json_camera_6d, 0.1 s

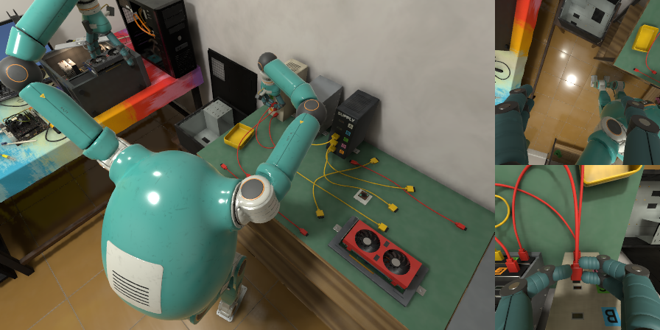R 111 -258 1240, 16 51 85, -75 -50 44, 9, tips 0 -16 129, 12 10 129, -12 12 131. L -452 -361 944, 4 62 79, 91 29 -28, 126, tips 0 75 145, 12 -74 147, -12 -74 147. Base. Camera 1722, -4 -62 -79
{"right": {"position": [0.111, -0.258, 1.240], "rotation": [-0.648, 0.700, -0.300, -0.745, -0.502, 0.438], "gripper": 0.009, "thumb": [0.000, -0.016, 0.129], "index": [0.012, 0.010, 0.129], "middle": [-0.012, 0.012, 0.131]}, "left": {"position": [-0.452, -0.361, 0.944], "rotation": [0.404, -0.731, 0.549, 0.914, 0.295, -0.280], "gripper": 0.126, "thumb": [0.000, 0.075, 0.145], "index": [0.012, -0.074, 0.147], "middle": [-0.012, -0.074, 0.147]}, "base": [0.000, 0.000, 0.000]}

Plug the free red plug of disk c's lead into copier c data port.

{"right": {"position": [0.112, -0.259, 1.240], "rotation": [-0.650, 0.696, -0.306, -0.745, -0.505, 0.436], "gripper": 0.000, "thumb": [0.000, -0.008, 0.125], "index": [0.012, 0.004, 0.125], "middle": [-0.012, 0.005, 0.128]}, "left": {"position": [-0.452, -0.361, 0.944], "rotation": [0.405, -0.731, 0.550, 0.913, 0.295, -0.280], "gripper": 0.126, "thumb": [0.000, 0.075, 0.145], "index": [0.012, -0.074, 0.147], "middle": [-0.012, -0.074, 0.147]}, "base": [0.000, 0.000, 0.000]}
